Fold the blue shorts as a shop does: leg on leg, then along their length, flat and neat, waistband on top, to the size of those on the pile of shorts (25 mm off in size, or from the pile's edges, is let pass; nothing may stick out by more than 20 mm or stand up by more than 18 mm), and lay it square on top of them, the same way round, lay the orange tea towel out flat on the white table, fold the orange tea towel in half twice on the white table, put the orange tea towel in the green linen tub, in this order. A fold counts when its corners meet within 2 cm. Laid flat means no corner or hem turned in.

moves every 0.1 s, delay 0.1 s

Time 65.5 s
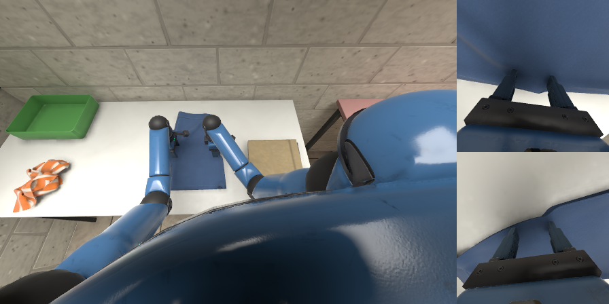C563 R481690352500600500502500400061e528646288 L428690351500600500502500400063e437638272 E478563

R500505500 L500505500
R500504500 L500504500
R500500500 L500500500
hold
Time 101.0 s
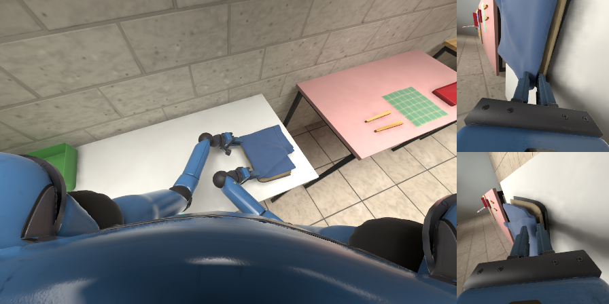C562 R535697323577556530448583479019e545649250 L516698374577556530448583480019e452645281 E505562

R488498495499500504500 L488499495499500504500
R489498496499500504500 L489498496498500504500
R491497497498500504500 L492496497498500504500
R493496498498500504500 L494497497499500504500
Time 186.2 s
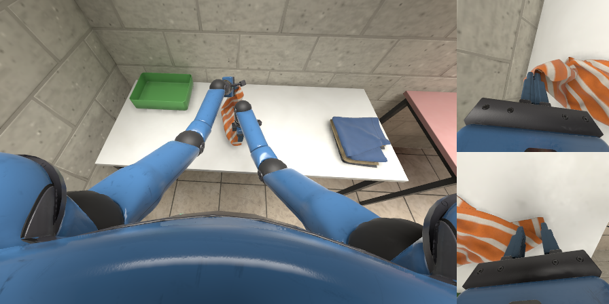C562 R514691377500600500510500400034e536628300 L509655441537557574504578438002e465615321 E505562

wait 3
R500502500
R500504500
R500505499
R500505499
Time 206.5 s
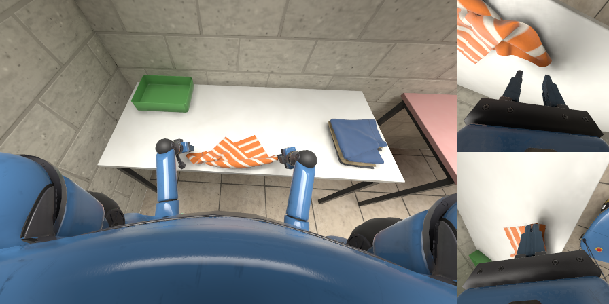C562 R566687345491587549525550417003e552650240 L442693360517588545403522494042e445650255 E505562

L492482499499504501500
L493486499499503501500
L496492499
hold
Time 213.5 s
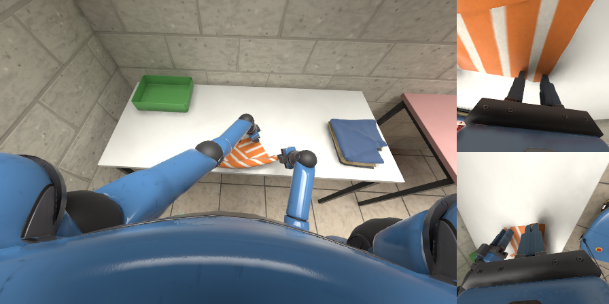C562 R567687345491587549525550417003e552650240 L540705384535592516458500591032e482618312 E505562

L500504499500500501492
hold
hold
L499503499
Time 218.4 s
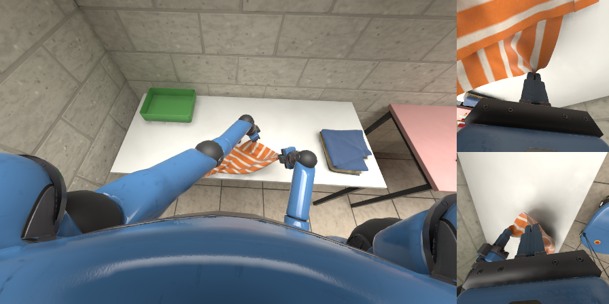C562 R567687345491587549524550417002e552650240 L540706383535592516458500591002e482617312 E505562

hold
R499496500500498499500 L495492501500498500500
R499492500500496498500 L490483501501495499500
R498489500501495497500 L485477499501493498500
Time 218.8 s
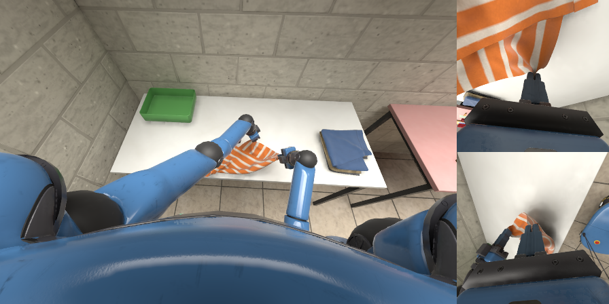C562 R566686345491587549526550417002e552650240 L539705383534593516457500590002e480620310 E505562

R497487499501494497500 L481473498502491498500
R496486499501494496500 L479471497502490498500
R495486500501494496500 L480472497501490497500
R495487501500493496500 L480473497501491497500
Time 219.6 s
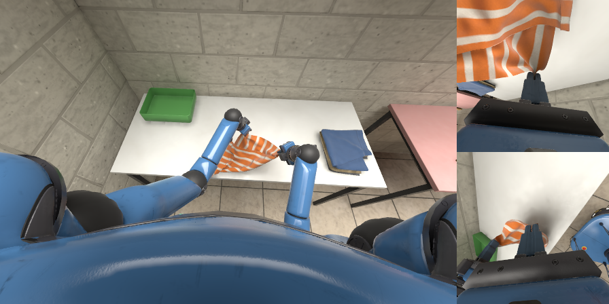C562 R563675345491587549545548425002e552650242 L522682381534589531434499576002e466638292 E505562

R492487500501493497500 L477479493502490498500
R491488501501493496500 L477481493502490498500
R491488501501492496500 L477482493501490498500
R489487501502491495500 L475483492501489499500
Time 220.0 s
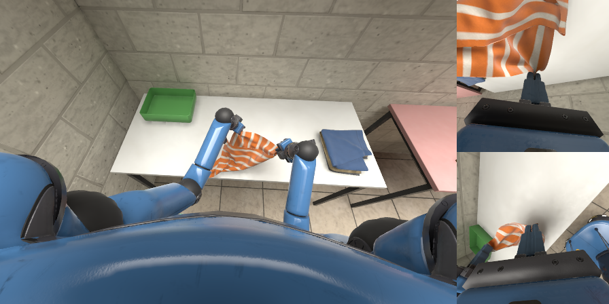C562 R559670346491586550556546431002e553650244 L512672378532587538424500565002e461642286 E505562

R485486501503491495500 L472483491502489500500
R482485501503491495500 L470483489502489500500
R481485500503490494500 L468482488502488499500
R479485500503490494500 L468483486502488499500
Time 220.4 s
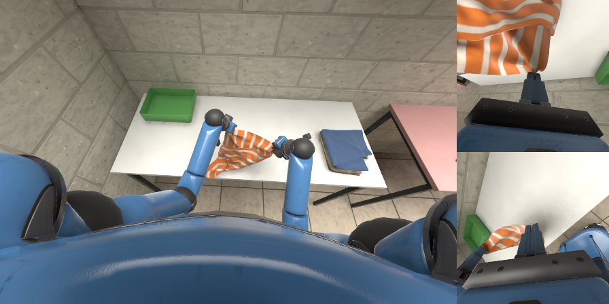C562 R553664346491585551568543441002e553650245 L500665374526585545414499551002e456645279 E505562

R478486501503491495500 L469485485501489499500
R479487501503491495500 L471486484501489500500
R481489500503490495500 L473488484502489500500
R483491499503490495500 L476491482502489499500
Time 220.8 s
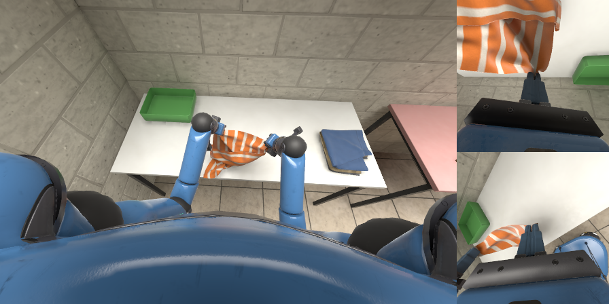C562 R544658346491584554579539453002e553650246 L486658367519584551406500535002e452648272 E505562

R485492499503490494500 L479493481501489499500
R488496498501491494500 L483496479500490500500
R491500495500492495500 L487500477499491501500
R494504490499492495500 L490505474497494501500
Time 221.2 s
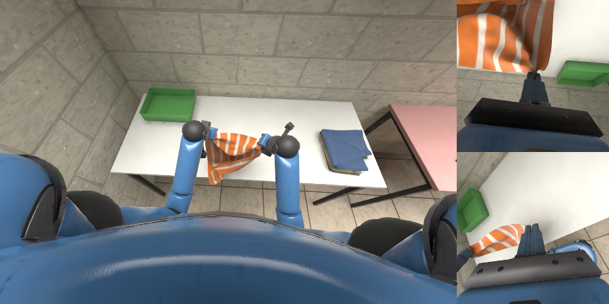C562 R537655346490583555588533467002e552650247 L477655359511583555402500520002e449649263 E505562

R495509484497493494500 L491509471496496500500
R495513479496493494500 L492513468495496500500
R495515476496493494500 L493516467495496501500
R496517475496494494500 L494517469495497501500
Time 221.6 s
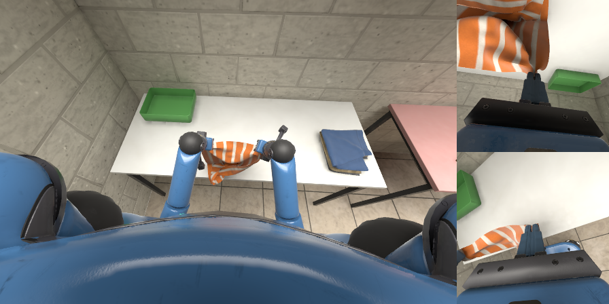C562 R534658339491585551594524476002e553650242 L472658346507586551401500512002e445650252 E505562

R496518476495494495500 L496518471494498500500
R497520478493495496500 L497520474493498500500
R498522479492497497500 L498522476492499501500
R499524479491498498500 L498524477491500501500
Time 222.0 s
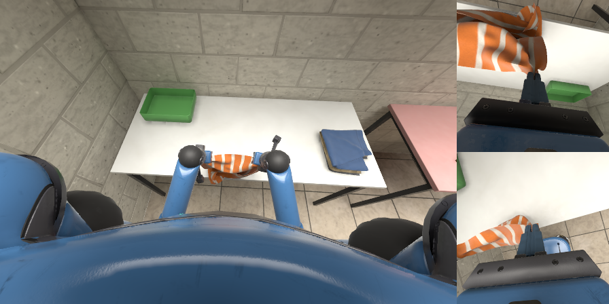C562 R532666329494590544597515483002e555650235 L470667333504590544400501508002e441649242 E505562

R499525479491499498500 L498525478491500501500
R498525480492499498500 L499525481492500500500
R499524482493498498500 L499524483493500500500
R499520485495498498500 L499519488494500501500
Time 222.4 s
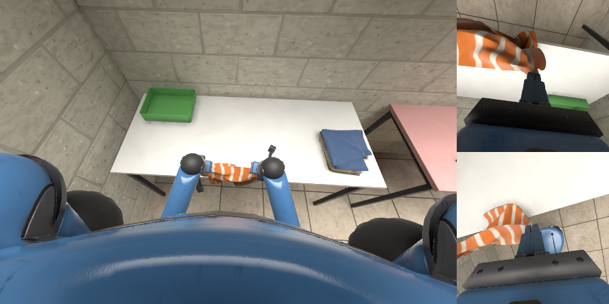C562 R532678320496595532598510484002e557649229 L470678324503595532400500508002e438648236 E505562

R499515489496499499500 L500515492495500500500
R500508495 L500508496
hold
hold
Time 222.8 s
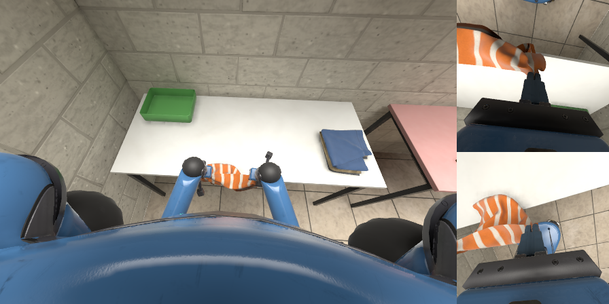C562 R531684315497597526599507485002e558648227 L469684320503597525400501508002e437648234 E505562

hold
R500499499
hold
hold
L500500500
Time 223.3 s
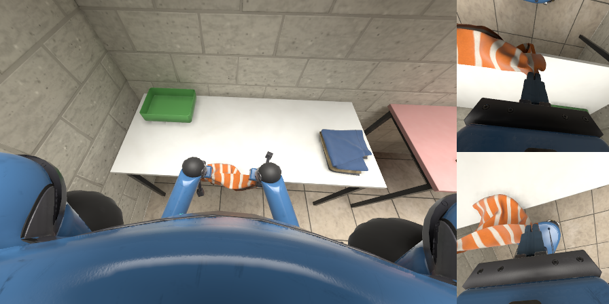C562 R532684315497597526599507485002e558648226 L469684320503597525400501508002e437648234 E505562

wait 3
B496500500
B484500501
B469500502
B456499502
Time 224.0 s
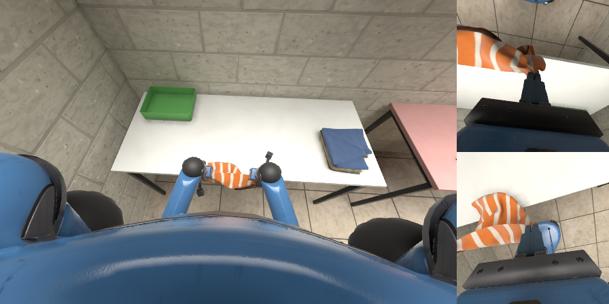C562 R531685313497597525599507485002e558648225 L469685318503597525400501508002e437648233 E505562

B450499502
B452500502
B460500502
B474500502
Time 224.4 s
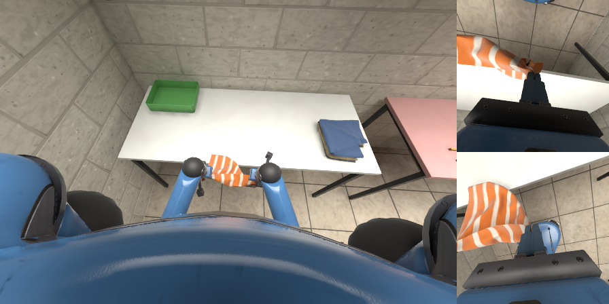C561 R532684316497596527599507485002e558649232 L469684321503596526400501508002e437648239 E505562

hold
hold
hold
hold
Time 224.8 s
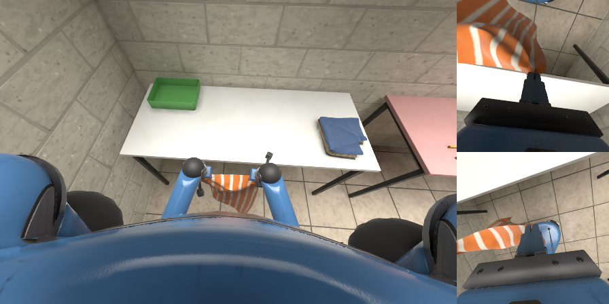C562 R532684314497597526599507485002e558648225 L469685319503597525400501508002e437648233 E505562

hold
hold
hold
hold
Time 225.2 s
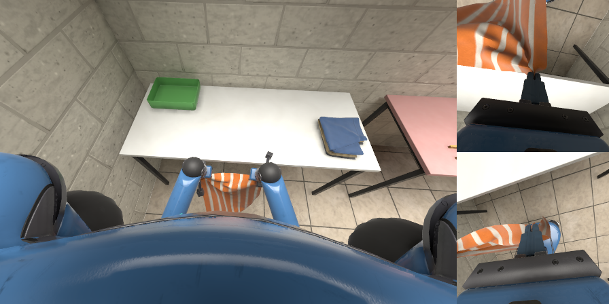C562 R532684315497596526599507485002e558648228 L469684320503597526400501508002e437648235 E505562

hold
hold
hold
hold
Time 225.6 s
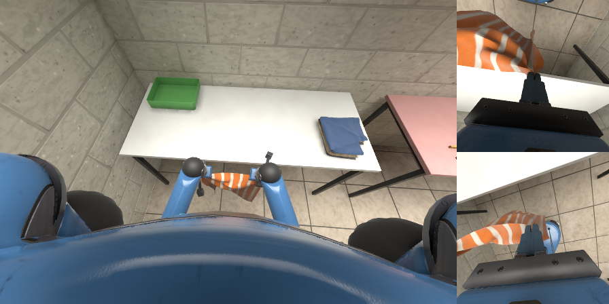C562 R531684314497597526599507485002e558648225 L469685319503597525400501508002e437648233 E505562

hold
hold
hold
hold
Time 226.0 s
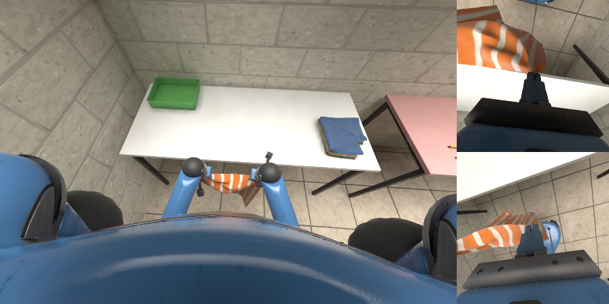C562 R532684315497596526599507485002e558648227 L469684320503597526400501508002e437648234 E505562

hold
hold
hold
hold
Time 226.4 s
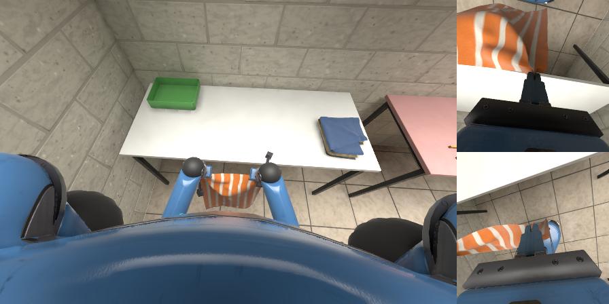C562 R532684315497597526599507485002e558648226 L469684320503597525400501508002e437648233 E505562

hold
hold
hold
hold
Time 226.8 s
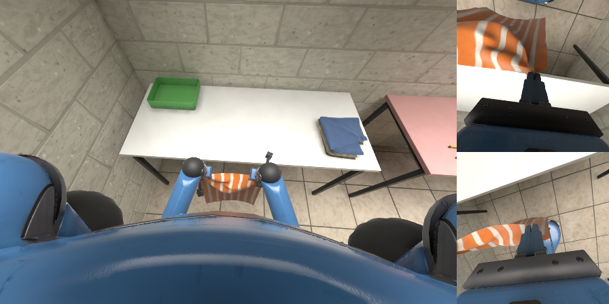C562 R532684315497597526599507485002e558648227 L469684320503597525400501508002e437648234 E505562

hold
hold
hold
hold
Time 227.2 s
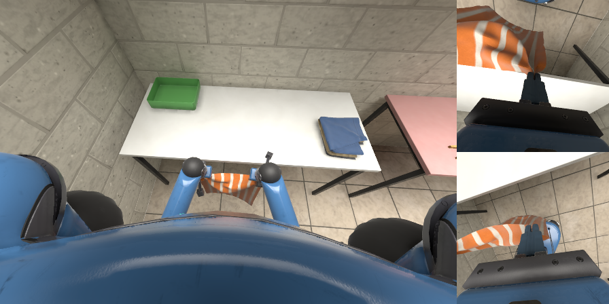C562 R532684315497597526599507485002e558648227 L469684320503597525400501508002e437648234 E505562

hold
hold
hold
hold
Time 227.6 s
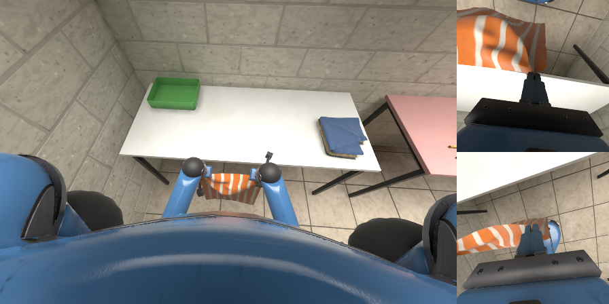C562 R532684315497597526599507485002e558648226 L469684320503597525400501508002e437648234 E505562

hold
hold
hold
hold
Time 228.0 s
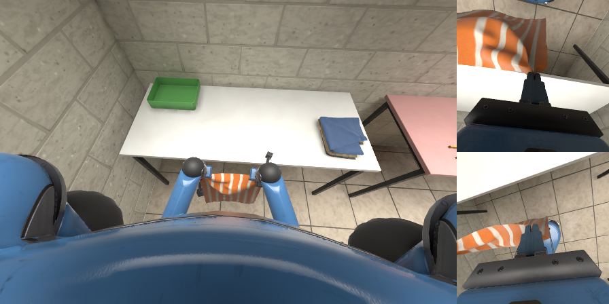C562 R532684315497597526599507485002e558648227 L469684320503597525400501508002e437648234 E505562

hold
hold
hold
hold
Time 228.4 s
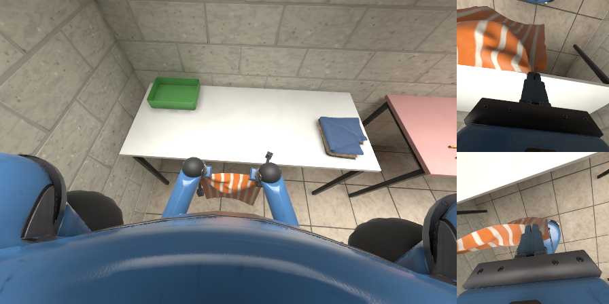C562 R532684315497597526599507485002e558648226 L469684320503597525400501508002e437648234 E505562

hold
hold
hold
hold
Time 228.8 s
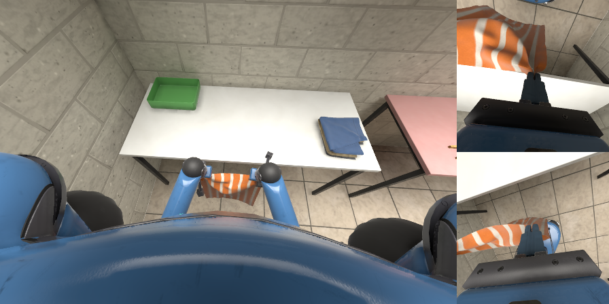C562 R532684315497597526599507485002e558648226 L469684320503597525400501508002e437648234 E505562

hold
hold
hold
hold
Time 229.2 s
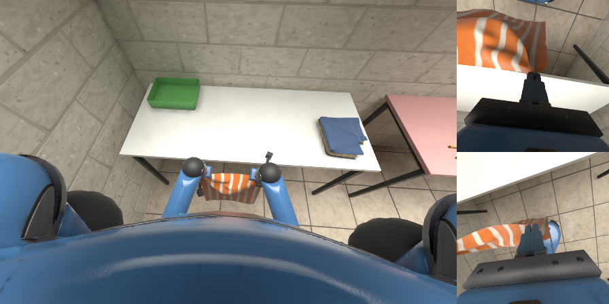C562 R532684315497597526599507485002e558648226 L469684320503597525400501508002e437648234 E505562

hold
hold
hold
hold
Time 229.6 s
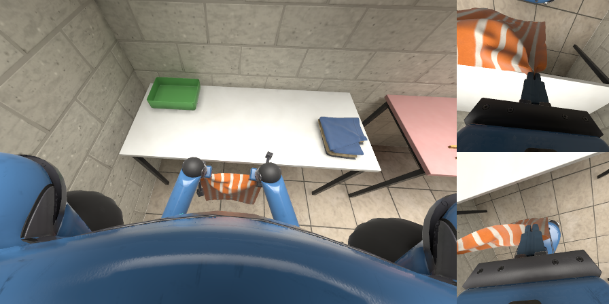C562 R532684315497597526599507485002e558648226 L469684320503597525400501508002e437648234 E505562

hold
hold
hold
hold
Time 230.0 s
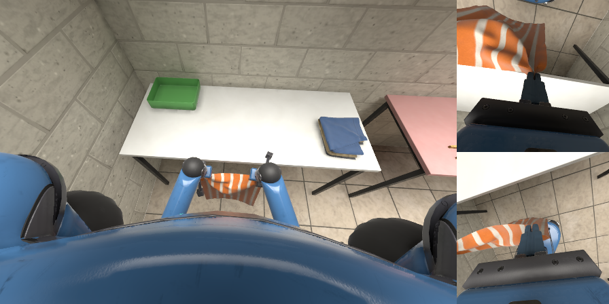C562 R532684315497597526599507485002e558648226 L469684320503597525400501508002e437648234 E505562

hold
hold
hold
hold
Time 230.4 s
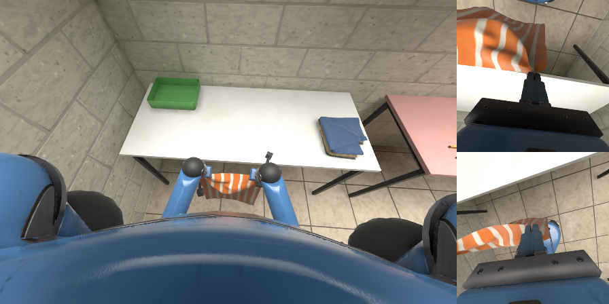C562 R532684315497597526599507485002e558648226 L469684320503597525400501508002e437648234 E505562

hold
hold
hold
hold
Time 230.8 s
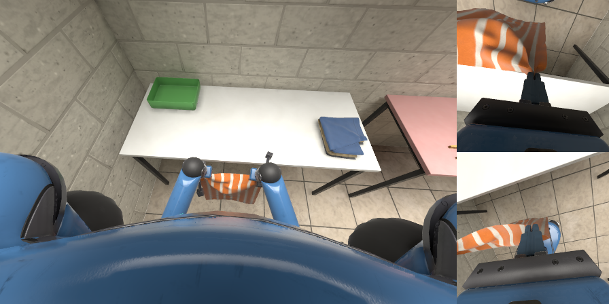C562 R532684315497597526599507485002e558648226 L469684320503597525400501508002e437648234 E505562

hold
hold
hold
hold
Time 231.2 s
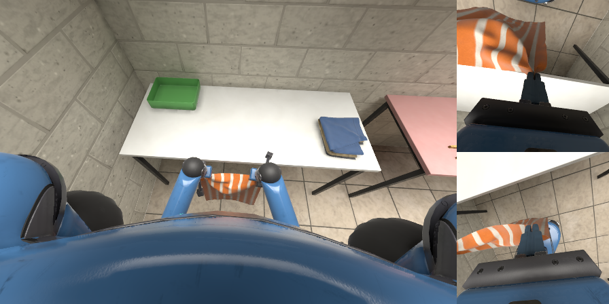C562 R532684315497597526599507485002e558648226 L469684320503597525400501508002e437648234 E505562

hold
hold
hold
hold
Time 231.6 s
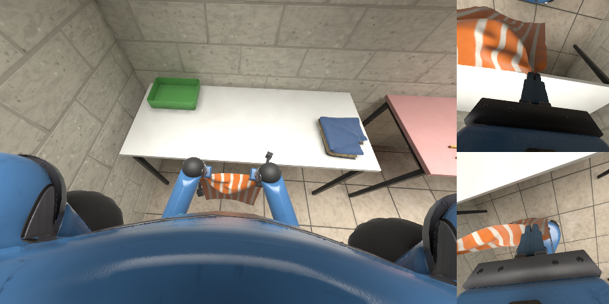C562 R532684315497597526599507485002e558648226 L469684320503597525400501508002e437648234 E505562

hold
hold
hold
hold
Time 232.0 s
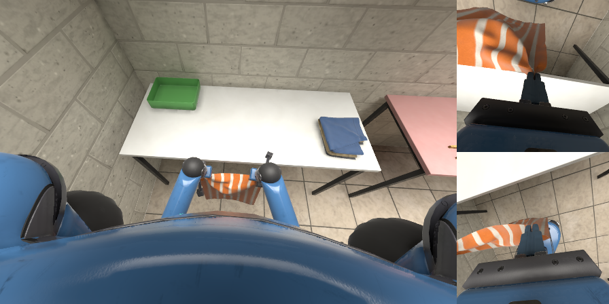C562 R532684315497597526599507485002e558648226 L469684320503597525400501508002e437648234 E505562

R501499510 L501499510
R502498522501500499500 L502498522
R503498532 L502498532501500500500
R504498538500500499500 L503498539
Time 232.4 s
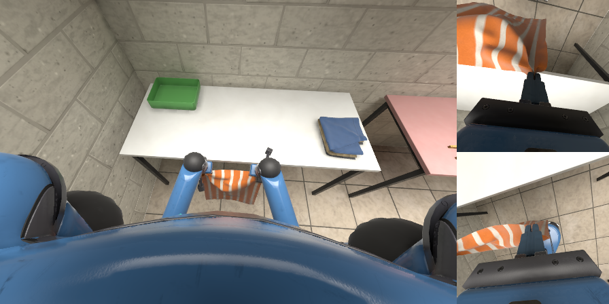C562 R532684321498596527599506485002e556649231 L470684326503597526400501508002e439649239 E505562

R504497541501500498500 L503497541501500500500
R504496541 L503496541
R504496539501499498500 L503496540501500500500
R504496539 L503496539502500500500
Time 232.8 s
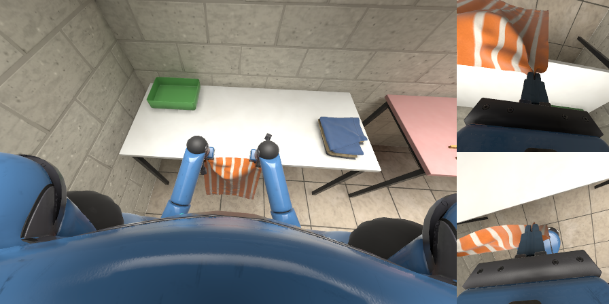C562 R534683339500596527599505485002e552650246 L471683344503596527400501508002e446650253 E505562

R504496539501500499500 L504496539
R504496539502500499500 L504497540
R504497540502500498500 L503497541501500500500
R504497540 L503496541502500500500
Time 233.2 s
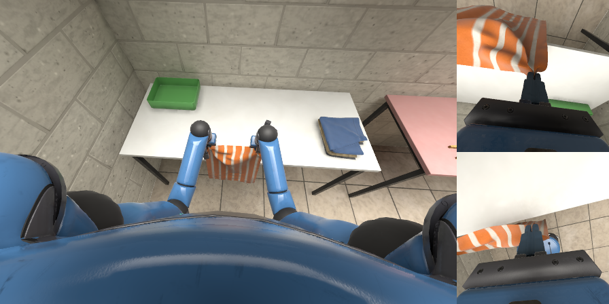C562 R536681357501596529599503486002e549648262 L473682362503596528400501508002e450648270 E505562

R504496540501500499500 L503496540
R504496539501500499500 L503496539
R504496536501499498500 L503496536501500500500
R503496532 L503497532502500500500
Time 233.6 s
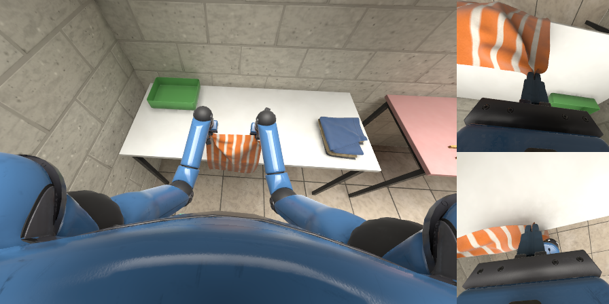C562 R538680374503596529599501486002e547643278 L474680380503596529400500509002e454643285 E505562

R503497525501500499500 L502497525
R502498518 L501497518
R501498509 L501498509
R500498503501500500500 L500499503
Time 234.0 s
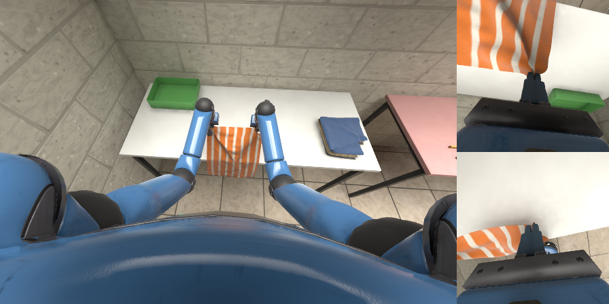C562 R539680385504595530599500486002e547637288 L475679390503595530400500509002e455639295 E505562

hold
L500499499
hold
hold
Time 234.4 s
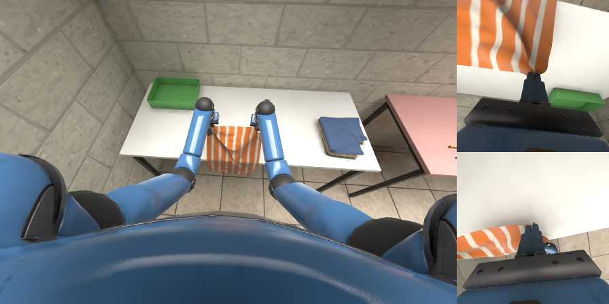C562 R539679385504595531599500486002e547637289 L475679391503595531400500509002e455638296 E505562

L500500499
hold
hold
hold
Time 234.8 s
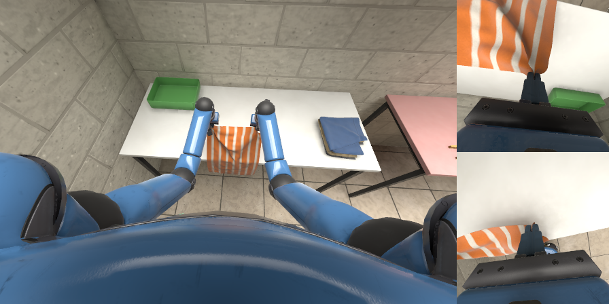C562 R539679385504595531599500486002e547637289 L475679390503595531400500509002e455638296 E505562

hold
R500502499 L500502499
R500507499e500507499 L500507500e500507500
R500513500e500514500 L500513500e500514500
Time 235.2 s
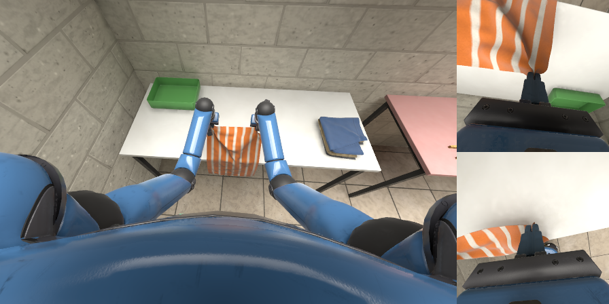C562 R539680385504595531599500486002e547637289 L475680390503595531400500509002e455638296 E505562

R500518500e500519500 L500518500e500519500
R500521501e500520500 L500522500e500520499
R500525500e500521499 L500525500e500521499
R500522500e500521500 L500522500e500521499
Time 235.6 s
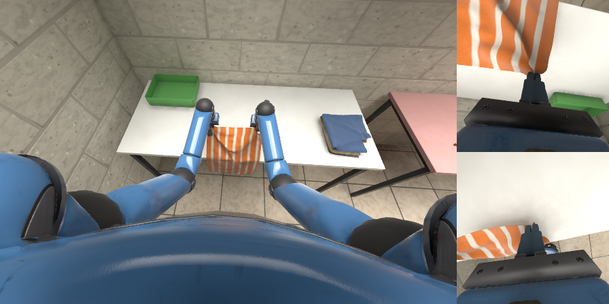C562 R539681385504595531599500486002e547636289 L475681390503595531400500509002e455637296 E505562

R500521499e500521500 L500520499e500521499
R500520500e500520500 L500520499e500520500
R500519500e500520500 L500519500e500520500
R500518500e500520500 L500518500e500520500
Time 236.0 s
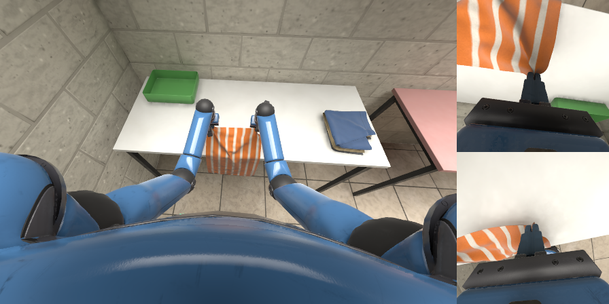C562 R539681385504595531599500486002e547636289 L475681390503595531400500509002e455637295 E505562

R500520500e500520500 L500519500e500520500
R500520500e500520500 L500520500e500520500
R500520499e500520500 L500520500e500520500
R500519499e500520500 L500519500e500520500
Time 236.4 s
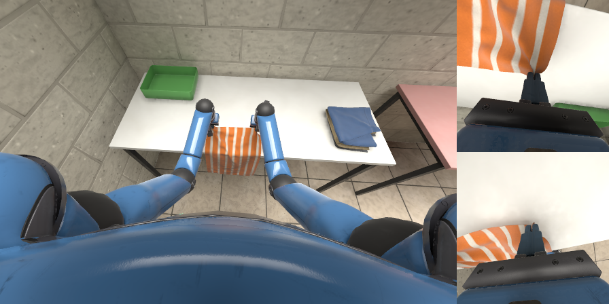C562 R539681385504595531599500486002e547636289 L475681390503595531400500509002e455637295 E505562

R500518500e500520500 L500518500e500520500
R500518500e500520500 L500519500e500520500
R500519500e500520500 L500520500e500520500
R500520500e500520500 L500519500e500520500
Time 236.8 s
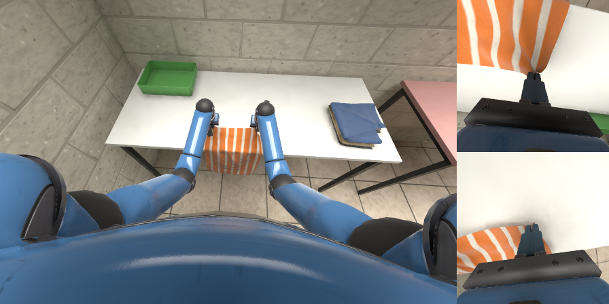C562 R539681385504595531599500486002e547636289 L475681390503595531400500509002e455637296 E505562

R500518500e500520500 L500518500e500520500
R500514500e500520501 L500514499e500520500
R500509500e500514501 L500508499e500514500
L500503500
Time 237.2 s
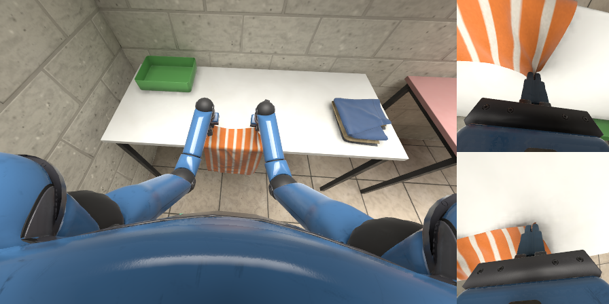C562 R539680385504595531599500486002e547636289 L475679390503595531400500509002e455637296 E505562

hold
hold
hold
hold
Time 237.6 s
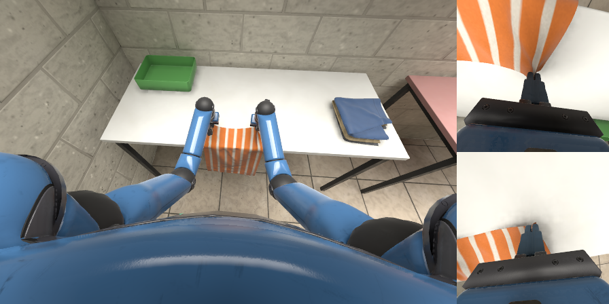C562 R539679385504595531599500486002e547637289 L475679390503595531400500509002e456638296 E505562

hold
hold
hold
hold
